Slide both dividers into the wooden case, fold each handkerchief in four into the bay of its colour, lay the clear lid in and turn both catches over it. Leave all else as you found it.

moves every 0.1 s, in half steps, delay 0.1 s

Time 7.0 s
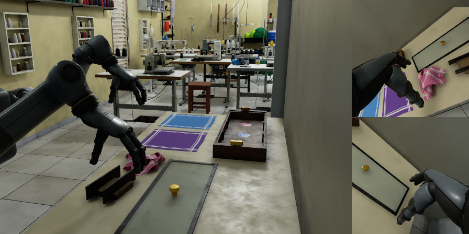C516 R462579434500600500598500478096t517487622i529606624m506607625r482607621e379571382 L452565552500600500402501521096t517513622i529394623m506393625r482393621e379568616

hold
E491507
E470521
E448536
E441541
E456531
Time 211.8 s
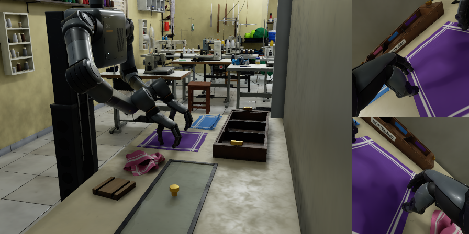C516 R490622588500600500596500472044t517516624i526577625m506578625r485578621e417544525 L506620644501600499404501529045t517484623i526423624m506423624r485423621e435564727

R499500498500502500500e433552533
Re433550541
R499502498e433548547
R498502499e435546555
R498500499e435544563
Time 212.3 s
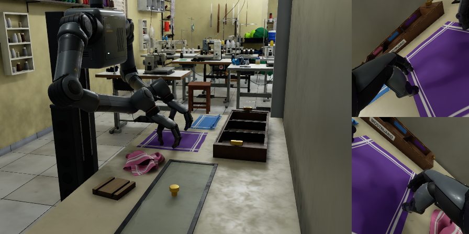C516 R490622588500600500596501472044t517516624i526577625m506578625r485578621e399557536 L506620644500600499404501529045t517484623i526423624m506423624r485423621e435564727

R499500498e440542570
R499502498e444538577
R498502499e449534586
R498502499500500500500e453530593
Re461524593
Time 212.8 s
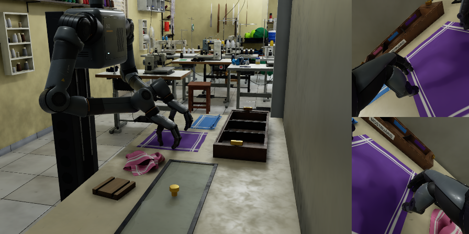C516 R490622588500600501596500472044t517516624i526577625m506578625r485578621e384567558 L506620644500600499404501529045t517484623i526423624m506423624r485423621e435564727

R498500501e479512563
hold
hold
hold
R499502498 L501502502502500501500
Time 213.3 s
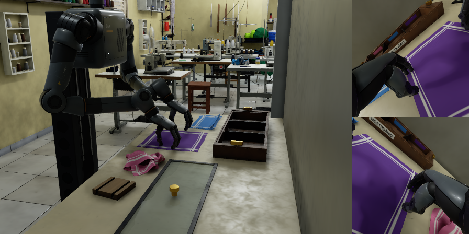C516 R490622588500600500596500472044t517516624i526577625m506578625r485578621e381569566 L506620644501600499404501529045t517484623i526423624m506423624r485423621e435564727

R497504497498502501500 L502504501
R497506497 L502506501
R500508500500500500500 L500506500
R500506500 L500506500
R500506500 L499506498
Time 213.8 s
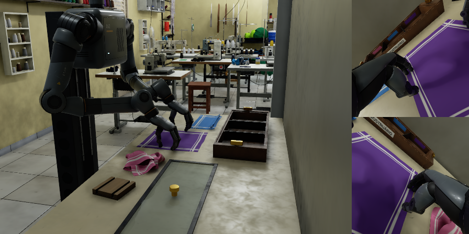C516 R489623587500600500596500471045t517516624i526577625m506577625r485578621e381569566 L506621644500600500404500528045t517484623i526423624m506423624r485423621e436564727

R500508500 L500506500
L500506500
Rm500501500 L502506499
R498506501 L502506499
Rt501500499 L502504499
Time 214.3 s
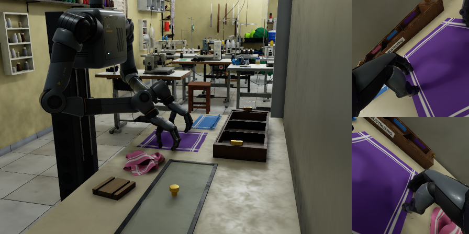C516 R489623587500600500596500471045t516516624i526577625m506577624r485578621e381569566 L506623644500600500404500529045t517484623i526423624m506423624r485423621e436564726

hold
R500506500 L500502500
R500506500501500502500 Lm500499501
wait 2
Rt500500501 L500504500
L500506500
R498506501500500500500 Lm500498501
hold
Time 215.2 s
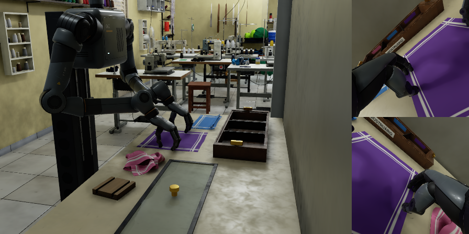C516 R489623588500600499596499472045t517516624i526577624m506577624r485578621e381569566 L506623644501600500404500528045t517484623i526423624m506423624r485423621e435564726

L500506500
hold
R500508500 Lm500497501
hold
Rt500501500i500499500r500498500 Lt500499501m500499501r500502500
Rt500505500i500495500m500495500r500495500 Lt500495500i500504500m500504500r500505500
R500506500r500495500 Lm500505500r500505500
Ri500496500m500495500r500494500 L500508500500500500500t500495500i500504500m500505500r500505500
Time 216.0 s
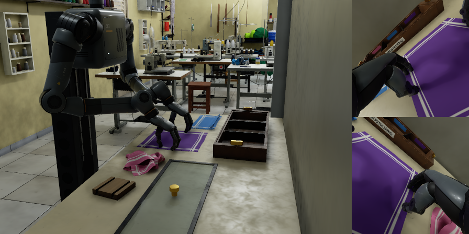C516 R489623588500600500596500472041t517517624i526575625m506575624r485575621e381569566 L506623644500600500404500528041t517483624i526425624m506425624r485426621e436564726

R499506498501500502500t500505500i500496500m500495500r501494500 Lt500495500i500504500m500505500r500506500
Ri500496500m500495500r501494500 Li500504500m500505500r500505500
Rt500505500i500496500m500495500r501494500 Lt501495500i500504500m500505500r500506500
R502508499t500505500i500496500m500495500r501494500 L502506501t501495500i500504500m500505500r500506500
Rt500506500i500496500m500495500r501494500 Lt501494500i500504500m500504500r501506500
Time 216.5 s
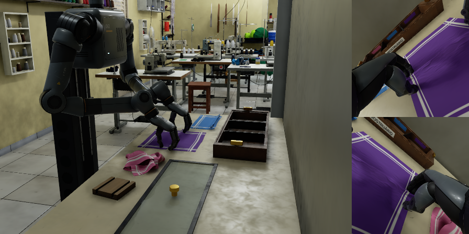C516 R489623588500600500596500472031t516521624i526569625m506568624r486566621e381569566 L506623644500600500404500528032t516480624i526431624m506432624r486434621e435564726

Rt501506500i500496500m500495500r501494500 L502506501501500502500t501494500i500504500m500505500r501506500
Rt501507499i500496500m500495500r501494500 Lt500493499i500504500m500505500r501506500
R499506498t501507499i500495500m500495500r501494499 Lt500493499i500504500m500504500r501506500
Rt501507500i500495500m500495500r501494499 L500506500t500494500i500504500m500504500r501506500
Ri500495500m500495500r501494500 Li500504500m500504500r501506500
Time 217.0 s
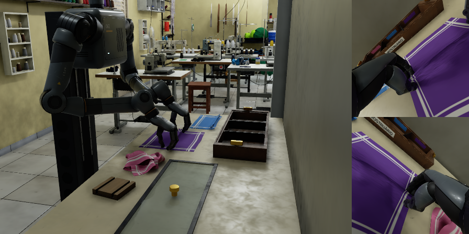C516 R489623588499600500596500472016t517529623i525563625m506560624r487556621e381569566 L507623644500600500404500528017t517472623i525436624m506439624r487444621e436564726

Rt500504500i500495500m500495500 Lt500496500i500504500m500504500r501506499
R500508500501500502500t500506500i500495500m500495500r500495500 Lt500495500i500504500m500504500r501506499
Rt500506500i500495500m500495500r500495500 L501508502t500494500i500504500m500504500
R499508498t500506500i500495500m500495500 Li500504500m500504500
Ri499495500m500495500 Lt501493500i500505500m500504500
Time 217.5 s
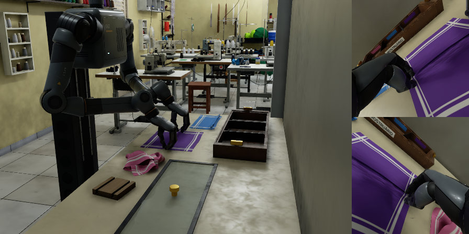C516 R489623588499600500596501472004t517534624i524556625m506553625r487549621e382569566 L506623644500600500404500528007t516467624i524442625m506445624r487452621e436564726

R499508498t500502499i499494499m500494499 Lt501493499i500505500m500505500
Ri499494499m500499499 L502508501t500492499i500505500m500505500
R499508498t501509498i500496499m500497499 Lt500496499i499505500m500505500
Rt502517495i500494497m500496498 L501506502i499506499m500501500
Rt503523492i499491495m500494497 Lt501489497i500504498m500503498
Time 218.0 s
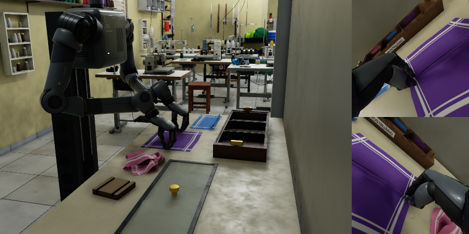C516 R489623588499600500596501472000t516535624i524550625m506550625r487547621e381569566 L506622644500600500404500528001t516467625i524448625m506450625r487452621e436564726

Rt503524492i499490496m500493497 Lt502481495i499507497m500504498
Lt503475492i499510496m500507497
R498506499 Lt503476491i499512495
L500508500t503476491
Rt503523492 L500508500502500501500
